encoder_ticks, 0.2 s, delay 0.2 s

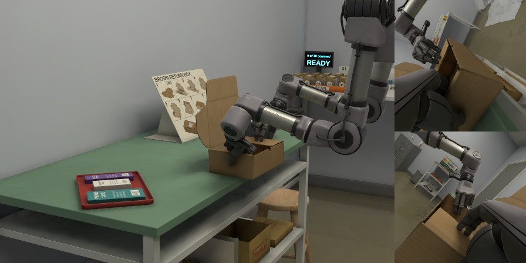R joints 6 5 101 65 -91 -76, 443 -109 928, 12 39 -91, 5 92 40, 64, tips 15 9 124, 24 88 125, 5 88 125, -11 40 66, -27 37 59. L joints 0 -2 106 44 -82 -100, 461 130 895, 47 -14 -87, 8 99 -11, 3, tips 13 -48 121, 22 -66 124, 5 -67 124, -12 -43 55, -28 -40 51. Torso joints 568. Base. Camera -279 1768 1379, 46 -87 -21, -88 -47 0
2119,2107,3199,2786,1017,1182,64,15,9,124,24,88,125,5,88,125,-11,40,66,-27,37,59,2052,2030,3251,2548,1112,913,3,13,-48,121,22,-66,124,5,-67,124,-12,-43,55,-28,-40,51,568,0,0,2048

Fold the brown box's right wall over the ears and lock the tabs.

2057,2031,3269,2594,1057,1070,51,15,17,125,24,81,124,5,80,126,-11,40,66,-27,37,60,2049,2023,3237,2533,1114,905,0,21,-79,101,21,-49,119,5,-48,117,-12,-43,56,-27,-39,51,567,0,0,2048
